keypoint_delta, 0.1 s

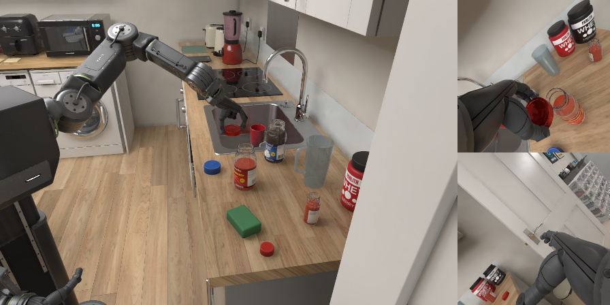R -254 539 383, 81 0 59, 59 0 -81, 81, tips 12 -31 89, 18 110 90, 3 111 91, -11 111 88, -26 106 69. L 12 467 937, 0 100 -1, -93 -1 -36, 53, tips 13 -7 105, 20 -73 105, 5 -73 105, -8 -35 48, -18 -35 43. Camera 680, 0 51 86, 100 0 0

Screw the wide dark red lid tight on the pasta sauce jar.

R501501500499499500499498500t500500500i500500501m500500500l500499500 L526499513516501504487500498t501484499i499508500m500508499r499499500l500500500
